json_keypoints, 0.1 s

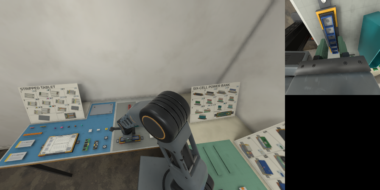R 291 287 871, 0 -1 -100, 98 19 -1, 31. Base. Camera 22 173 1530, 72 6 -69, 8 -100 0
{"arm": {"points": [291.2, 287.8, 991.0, 265.5, 282.1, 871.1, 315.9, 291.8, 870.9]}, "base": [0.0, 0.0, 0.000]}

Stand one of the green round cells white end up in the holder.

{"arm": {"points": [310.2, 267.3, 1017.5, 284.5, 261.5, 897.7, 334.9, 271.1, 897.4]}}
